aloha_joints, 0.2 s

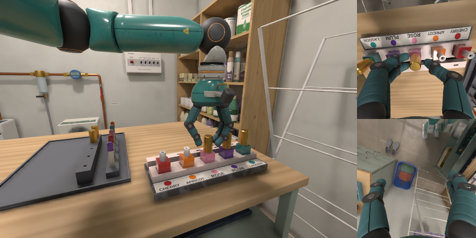R joints 156 -13 116 111 50 98 27, 329 -270 377, 0 0 -100, 0 100 0, 126, tips 0 -75 146, 12 74 147, -12 74 147. L joints 78 67 -66 98 -90 88 -164, 478 269 94, 0 0 -100, -85 53 0, 30, tips 0 24 145, 12 -23 147, -12 -23 146. Torso joints 483. Base. Head 45 14. Camera 174 66 239, 68 69 -25, 71 -70 0
[1.362, 1.171, -1.157, 1.709, -1.568, 1.528, -2.869, 0.24, 0.000, 0.024, 0.145, 0.012, -0.023, 0.147, -0.012, -0.023, 0.146, 2.718, -0.235, 2.028, 1.944, 0.868, 1.714, 0.465, 1.00, 0.000, -0.075, 0.146, 0.012, 0.074, 0.147, -0.012, 0.074, 0.147, 0.483, 0.000, 0.000, 0.000, 0.792, 0.250]

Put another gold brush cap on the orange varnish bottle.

[1.371, 1.173, -1.153, 1.708, -1.560, 1.539, -2.860, 0.24, 0.000, 0.024, 0.145, 0.012, -0.024, 0.147, -0.012, -0.023, 0.146, 2.718, -0.235, 2.028, 1.945, 0.868, 1.714, 0.465, 1.00, 0.000, -0.075, 0.146, 0.012, 0.074, 0.147, -0.012, 0.074, 0.147, 0.483, 0.000, 0.000, 0.000, 0.790, 0.250]
